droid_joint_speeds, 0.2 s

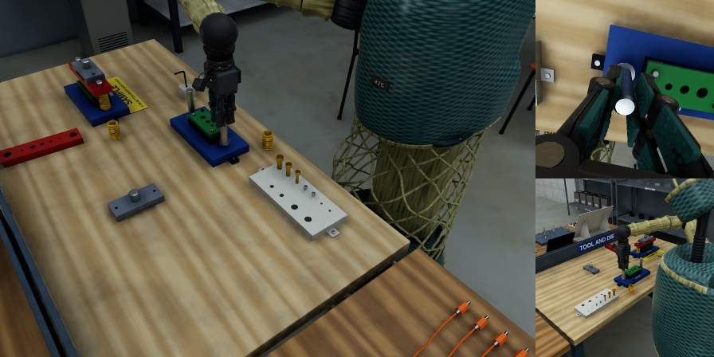R joints 102 57 85 127 -83 -91 79, 581 -206 945, 1 -1 -100, -17 -99 1, 16. Torso joints 560. Base. Camera 1162 624 1632, -50 -56 -67, -75 66 1

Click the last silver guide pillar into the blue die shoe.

[-0.02, 0.00, -0.03, 0.01, -0.04, 0.03, 0.00, 1.00, 0.000, 0.000, 0.000, 0.00]
